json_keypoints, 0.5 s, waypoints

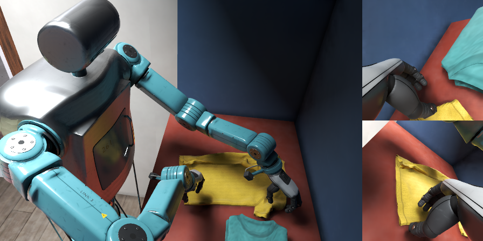R 379 41 55, 0 0 -100, 31 95 0, 38, tips 15 21 125, 21 73 125, 4 74 125. L 672 82 69, 0 0 -100, -97 24 0, 42, tips 15 -18 124, 22 -75 125, 4 -75 125. Base. Camera 531 -565 886, -23 74 -63, 95 31 1
{"right": {"points": [379.1, 41.6, 174.9, 370.4, 13.9, 54.9, 388.1, 69.0, 54.9], "thumb": [15.2, 20.5, 124.7], "index": [21.2, 73.4, 125.2], "middle": [3.9, 73.6, 125.3]}, "left": {"points": [671.5, 82.4, 188.7, 641.7, 89.6, 68.7, 701.6, 74.7, 68.8], "thumb": [14.6, -18.3, 124.3], "index": [21.5, -75.0, 125.3], "middle": [3.8, -74.9, 125.2]}, "base": [0.0, 0.0, 0.000]}

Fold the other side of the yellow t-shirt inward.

{"right": {"points": [376.7, 44.5, 153.8, 367.9, 16.9, 33.9, 385.7, 71.8, 33.8], "thumb": [15.1, 20.4, 124.7], "index": [21.2, 73.3, 125.2], "middle": [3.9, 73.5, 125.4]}, "left": {"points": [645.7, 71.5, 156.9, 620.6, 77.5, 36.8, 671.2, 64.9, 36.9], "thumb": [15.2, -27.0, 123.1], "index": [21.3, -70.7, 125.0], "middle": [3.8, -72.5, 124.9]}, "base": [-0.1, 0.0, 0.000]}
